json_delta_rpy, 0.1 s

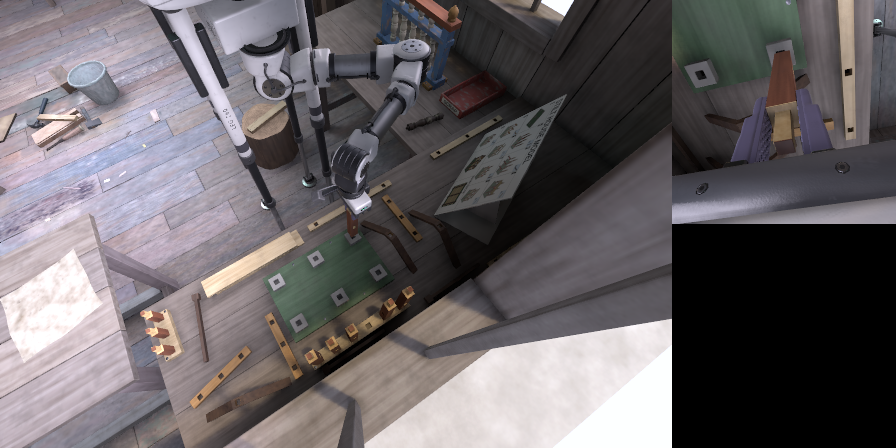R 623 -1 205, -2 1 -100, -100 0 2, 23. Base. Camera 963 -208 956, -40 18 -90, 52 85 -6

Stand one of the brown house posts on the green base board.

{"arm": {"grip": 0.00}}
